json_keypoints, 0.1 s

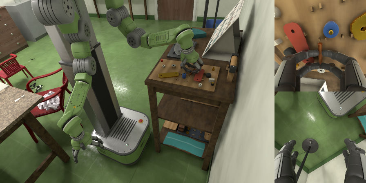R 175 -430 700, 0 0 -100, 60 80 0, 126, tips 18 -74 147, 18 74 147, -18 74 147, -18 -74 147. L 549 171 874, 22 22 -95, -96 23 -17, 5, tips 18 10 131, 18 -11 131, -18 -7 131, -18 8 130. Base. Camera 692 -651 1483, -42 61 -67, 88 45 -14
{"right": {"points": [175.3, -430.2, 819.7, 131.1, -488.2, 699.7, 219.4, -371.8, 699.8], "thumb": [18.4, -73.9, 146.7], "index": [18.4, 73.7, 146.7], "middle": [-18.4, 73.7, 146.7], "ring": [-18.4, -73.7, 146.7]}, "left": {"points": [523.2, 144.9, 988.5, 537.1, 173.9, 872.2, 561.3, 168.1, 876.4], "thumb": [18.4, 10.2, 130.7], "index": [18.4, -10.9, 130.6], "middle": [-18.4, -7.2, 130.6], "ring": [-18.4, 8.3, 130.2]}, "base": [0.0, 0.0, 0.000]}

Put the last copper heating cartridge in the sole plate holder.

{"right": {"thumb": [18.4, -73.8, 146.7], "index": [18.4, 73.6, 146.7], "middle": [-18.4, 73.6, 146.7], "ring": [-18.4, -73.6, 146.7]}, "left": {"points": [523.5, 144.9, 988.1, 537.3, 174.0, 871.7, 561.7, 168.1, 876.0], "thumb": [18.4, 9.9, 130.0], "index": [18.4, -9.9, 129.9], "middle": [-18.4, -5.0, 130.4], "ring": [-18.4, 5.0, 130.2]}}
